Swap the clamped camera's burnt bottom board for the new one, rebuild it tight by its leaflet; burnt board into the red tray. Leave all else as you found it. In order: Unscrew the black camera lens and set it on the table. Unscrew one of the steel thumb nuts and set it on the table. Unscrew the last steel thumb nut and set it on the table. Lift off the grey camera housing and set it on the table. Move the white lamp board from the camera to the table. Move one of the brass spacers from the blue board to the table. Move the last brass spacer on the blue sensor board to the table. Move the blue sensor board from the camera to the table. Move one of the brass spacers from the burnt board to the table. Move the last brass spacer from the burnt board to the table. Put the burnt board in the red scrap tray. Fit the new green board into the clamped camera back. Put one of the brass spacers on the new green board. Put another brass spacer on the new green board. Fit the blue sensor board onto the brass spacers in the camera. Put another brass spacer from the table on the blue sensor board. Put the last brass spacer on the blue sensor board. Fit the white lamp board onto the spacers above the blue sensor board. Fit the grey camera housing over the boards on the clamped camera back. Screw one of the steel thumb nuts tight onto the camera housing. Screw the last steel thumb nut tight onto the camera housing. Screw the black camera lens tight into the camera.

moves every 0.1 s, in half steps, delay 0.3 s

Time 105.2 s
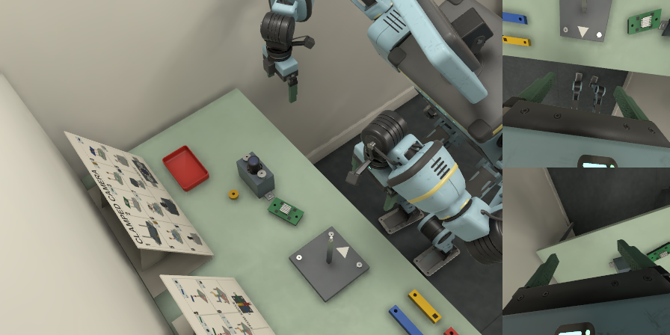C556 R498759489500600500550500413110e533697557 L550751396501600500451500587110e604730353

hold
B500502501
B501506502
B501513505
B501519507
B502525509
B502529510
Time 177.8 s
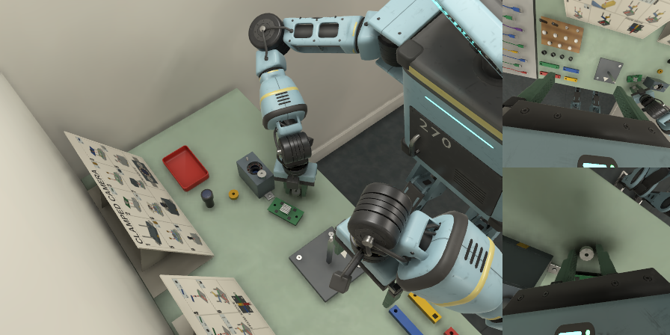C556 R506801426500600500597500478036e493716496 L531704325500600500442500581110e596682298

R498432499500570500500
R494426500500586500500
R491422501501592498500e501470515
R486422504501594498500e502468513
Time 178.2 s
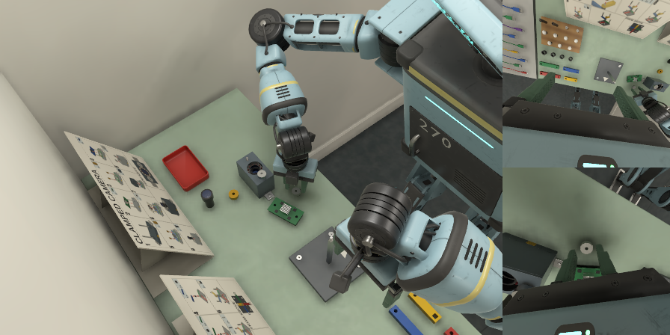C556 R506790426500600500588500452036e494712499 L531704325500600500442500581110e596682298

R482424504500594500500e504472514
R475426506500594500500
R466432505501592498500
R456440506501590498500
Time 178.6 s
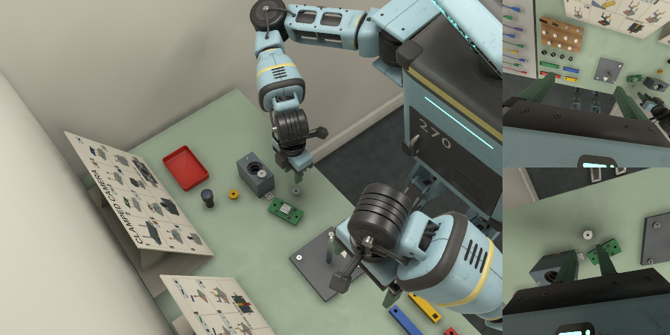C556 R503775426500600500543500410036e494706502 L531704325500600500442500581110e596682298

R447454507500590500500
R446484509500584500500
R448516509500580500500e502498505
R457546508500584500500
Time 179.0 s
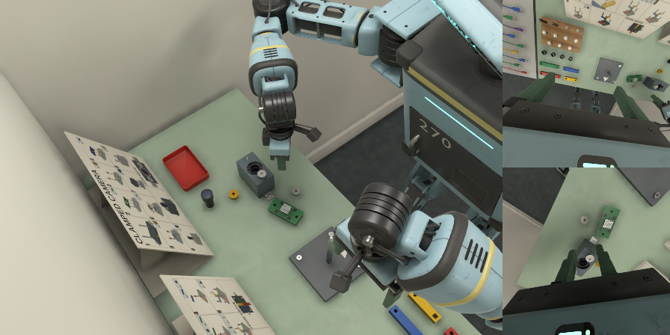C556 R495760427500600500474500403036e495702505 L531704325500600500442500581110e596682298

R469564504500586500500
R484570503500584500500
R494564500499572502500
R498552499499542502500
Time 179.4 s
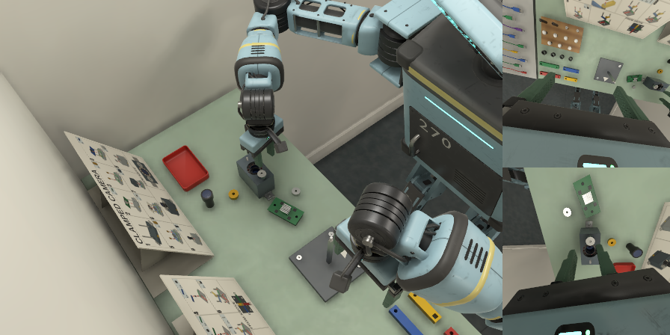C556 R484768429501600500416501445036e496704505 L531704325500600500442500581110e596682298

R500542500
R500530500500502500500
R500522500500500500475
hold
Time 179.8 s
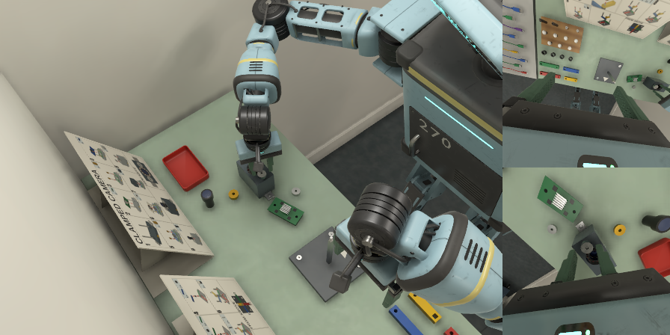C556 R483779429500600500403500477036e495709504 L531704325500600500442500581110e596682298

hold
hold
hold
hold
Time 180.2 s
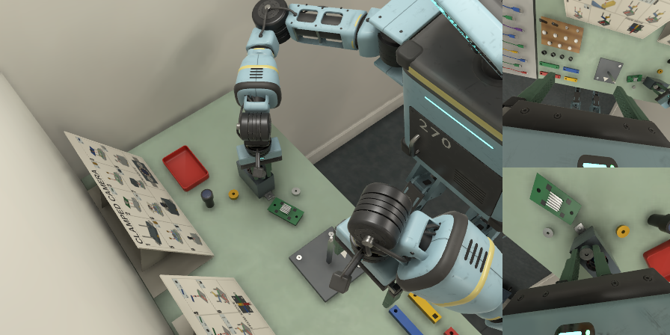C556 R483782429500600500403500478022e495710503 L531704325500600500442500581110e596682298

R502500501500474500500
R503500499500446500500e499492497
R503500499500420500500
R503500499500400500500
R502500501500392500500
